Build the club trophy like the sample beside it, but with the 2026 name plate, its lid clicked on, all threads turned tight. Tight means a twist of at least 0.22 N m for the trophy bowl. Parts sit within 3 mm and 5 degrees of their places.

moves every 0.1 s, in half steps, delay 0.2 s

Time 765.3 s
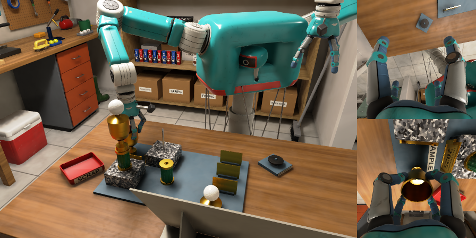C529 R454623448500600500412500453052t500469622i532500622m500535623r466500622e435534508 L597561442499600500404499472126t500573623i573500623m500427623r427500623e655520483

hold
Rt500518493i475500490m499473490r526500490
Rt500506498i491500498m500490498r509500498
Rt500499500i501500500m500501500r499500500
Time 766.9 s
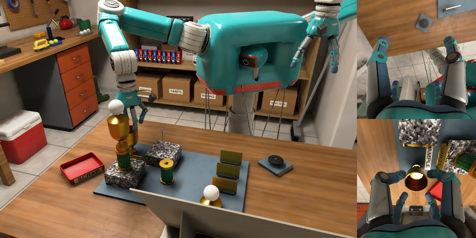C529 R455613448500600500412500453060t500464623i537500623m500537623r463500623e434535512 L597561443499600500404499472126t500573623i573500623m500427623r427500623e655520483

R593484460t500503500i496500499m500495499r505500499
R599500460499500499500t500510496i484500494m500484494r516500494
R600508462t500501500i498500500m500498500r502500500
R597512461t500508497i489500496m500488496r511500496
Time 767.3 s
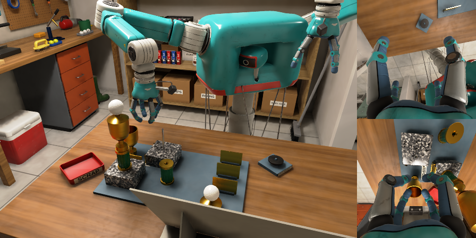C529 R471603441500600500412500453034t500477623i524500623m500524623r476500623e436534501 L597561442499600500404499472126t500573623i573500623m500427623r427500623e655520483

R597512461t500498502i504500503m500503503r497500503
R597512461t500503499i494500498m500494498r506500498e549498405
R596512463t500511495i484500492m500484492r516500492
R597510461t500501500i499500500m500498500r501500500
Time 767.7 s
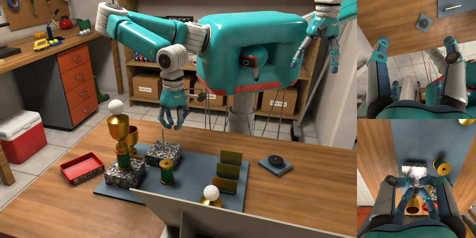C529 R495606431500600500412500453022t500481621i517500621m500517621r483500621e442535480 L597561442499600500404499472126t500573623i573500623m500427623r427500623e655520483

R596512463t500495503i508500504m500509504r491500504
R594514461500498497500
R593518463
R585522467
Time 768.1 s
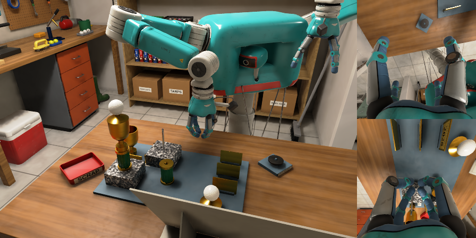C529 R516609422500600500412500453019t500482622i516500621m500515621r485500621e456535461 L597561442499600500404499472126t500573623i573500623m500427623r427500623e655520483

R568526474
R549528483
R526526493e531510480
R510520499
